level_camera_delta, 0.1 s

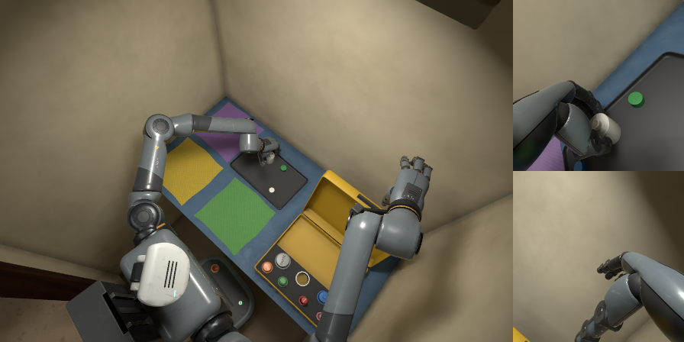R 352 696 294, 24 88 41, 46 -47 75, 96, tips 17 -13 122, 29 106 123, 6 107 125, -18 107 121. L 60 1214 644, -1 100 0, -79 -1 -61, 37, tips 17 -19 123, 26 -73 125, 6 -72 124, -13 -40 65. Camera 1261, 0 91 42, 100 0 0

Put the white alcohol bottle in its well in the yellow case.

R500500500t500500500i500500500m500500500r500500500 L500500500500500500484t501488498i500505499m500505499r500500497
